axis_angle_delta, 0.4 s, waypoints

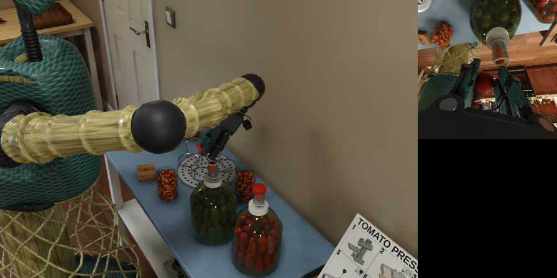R 571 21 1091, -49 -36 -79, 35 -91 21, 39. Camera 837 -1118 1911, -19 81 -56, 98 22 -2

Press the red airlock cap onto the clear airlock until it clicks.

position: -0.1 0.0 -0.4; gripper: 3.0
